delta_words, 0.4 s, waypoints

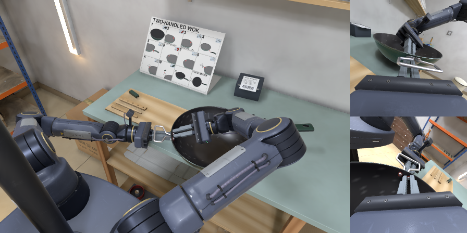R 8 664 640, -93 35 4, -15 -50 85, 8. L -23 679 639, 100 2 -7, -7 -19 -98, 7. Base. Camera 746, 0 67 74, 100 0 0

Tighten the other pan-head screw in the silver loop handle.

R left 6 down 2 tipnear 51 cw 19 tipleft 2 close 2 L right 4 up 1 near 1 tipaway 0 close 3 B500500500
